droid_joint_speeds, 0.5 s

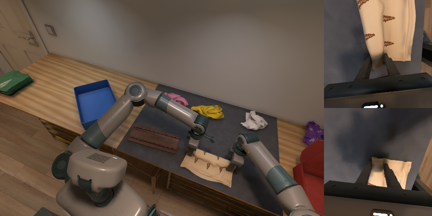R joints 124 57 -122 108 -74 82 -54, 557 -371 913, 0 0 -100, -99 -15 0, 41. L joints 111 -4 -103 86 112 -78 4, 523 -156 913, -1 1 -100, -99 -14 1, 41. Torso joints 571. Base. Camera -1 -242 1820, 59 33 -74, 52 -85 3

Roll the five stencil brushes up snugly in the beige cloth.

[0.00, 0.00, 0.00, -0.01, 0.01, 0.01, -0.01, 0.74, 0.00, -0.01, 0.00, -0.01, 0.00, -0.01, 0.00, 0.74, 0.000, 0.000, 0.000, 0.000]
